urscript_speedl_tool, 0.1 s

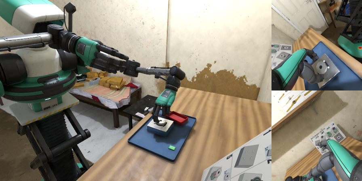R -57 103 541, 87 35 34, 34 6 -94, 96, tips 15 -12 123, 21 106 124, 4 106 125, -13 107 122, -28 104 102. L 110 429 677, -1 100 -1, 66 1 75, 58, tips 15 -11 124, 24 -84 126, 6 -84 125, -9 -40 66, -21 -39 59. Base. Camera 502, -1 39 92, 100 3 0

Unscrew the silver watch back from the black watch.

speedl(in_tool([0.000, 0.000, 0.000, 0.00, 0.00, 0.00]), a=5) # right
rq_move(0) # right
set_thumb([0.000, 0.000, 0.000]) # right
set_index([0.000, 0.000, 0.000]) # right
set_middle([0.000, 0.000, 0.000]) # right
set_ring([0.000, 0.000, 0.000]) # right
set_little([0.000, 0.000, 0.000]) # right
speedl(in_tool([0.003, -0.005, 0.043, 0.04, -0.02, 0.76]), a=5) # left
rq_move(114) # left
set_thumb([0.000, -0.063, 0.000]) # left
set_index([0.001, 0.033, 0.000]) # left
set_middle([0.000, 0.024, 0.000]) # left
set_ring([0.000, 0.000, 0.000]) # left
set_little([0.000, 0.000, 0.000]) # left
set_base([0.000, 0.000, 0.00])
